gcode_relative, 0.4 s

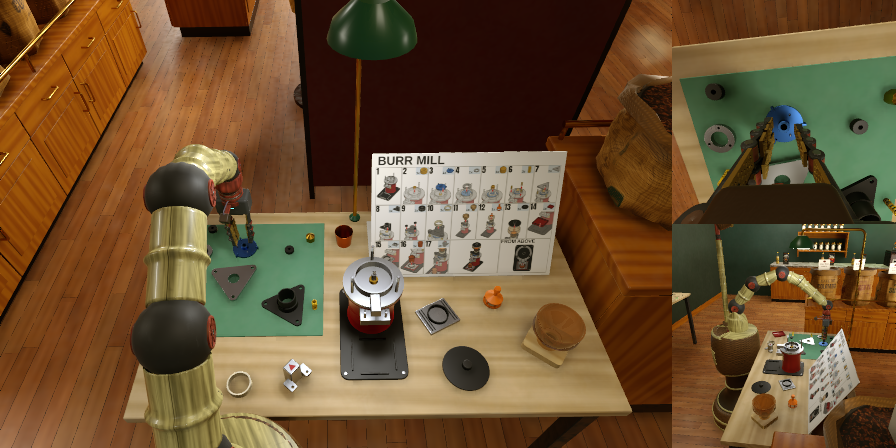R 674 -272 59, 0 0 -100, -52 -86 0, 33. Base. Camera -230 -119 1084, 59 -31 -75, -47 -88 -1

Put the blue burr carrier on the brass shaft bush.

G91 G1 X0.3 Y0.8 Z-22.8
